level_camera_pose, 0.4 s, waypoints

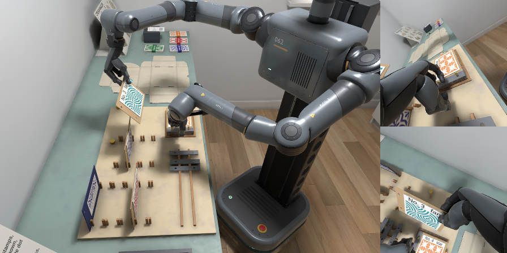R -225 562 910, 59 78 -22, -80 61 1, 0, tips 17 39 123, 24 55 125, 6 54 124, -14 42 56. L -17 740 843, 3 100 0, 26 0 -96, 13, tips 17 -26 108, 26 -66 109, 6 -44 73, -13 -40 65. Base. Camera 814, 2 65 76, 100 -3 0
R444641477559578478420561501000t500500500i500500500m500500500r500500500 L496685461503600500526500404013t500500500i500500500m500500500r500500500 B500500500

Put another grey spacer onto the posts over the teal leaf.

R465646494585548480453588509000t504526488i499485494m500488494 L500689425500600500527500404013m500500501r500500502
